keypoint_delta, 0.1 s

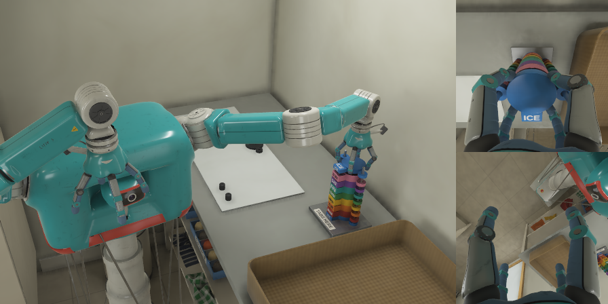R -237 612 784, 0 100 0, 88 0 47, 126, tips 0 -73 123, 72 0 123, 0 72 123, -72 0 123. L 401 845 1262, -1 100 0, 90 1 -43, 68, tips 0 40 123, 41 0 123, 0 -41 123, -41 0 123. Base. Camera 1925, 0 54 84, 100 0 0

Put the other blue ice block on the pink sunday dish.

R500500500 L500507500487501507514501494t500490497i484500496m500516496r515500496 B500500500
